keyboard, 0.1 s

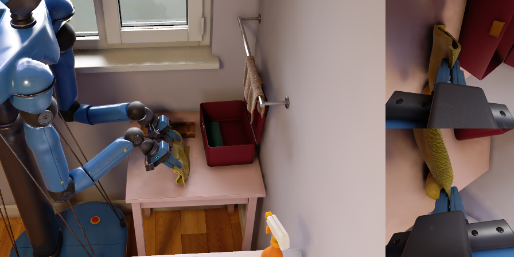R -64 1376 1352, 70 72 4, 71 -70 5, 7. L -70 1375 1506, 70 72 3, 71 -70 4, 7. Base. Camera 1468, 0 66 75, 100 0 0

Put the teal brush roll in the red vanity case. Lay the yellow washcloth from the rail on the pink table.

R> a6 f5 s1 x2 L> a6 f5 s1 x1
